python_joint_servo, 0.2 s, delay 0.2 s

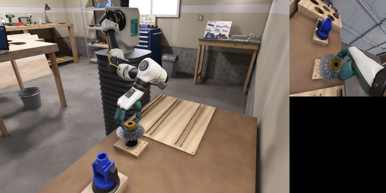R joints 39 31 60 -13 -103 91, 456 -593 906, 1 0 -100, -41 -91 0, 47, tips 15 16 124, 23 78 126, 6 78 125, -10 41 59, -22 40 54. Torso joints 359. Base. Camera 801 -1041 1300, -47 76 -44, 85 52 0
arm.servo_j([0.674, 0.540, 1.047, -0.224, -1.801, 1.592])
arm.gripper.move(0.047)
arm.move_thumb(0.015, 0.016, 0.124)
arm.move_index(0.023, 0.078, 0.126)
arm.move_middle(0.006, 0.078, 0.125)
arm.move_ring(-0.010, 0.041, 0.059)
arm.move_little(-0.022, 0.040, 0.054)
torso.move(0.359)
base.move(0.000, 0.000, 0.000)

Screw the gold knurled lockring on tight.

arm.servo_j([0.300, 0.771, 1.491, 0.193, -1.467, 1.059])
arm.move_thumb(0.015, 0.015, 0.124)
arm.move_index(0.024, 0.078, 0.126)
arm.move_middle(0.007, 0.078, 0.125)
arm.move_ring(-0.010, 0.040, 0.066)
arm.move_little(-0.022, 0.039, 0.059)
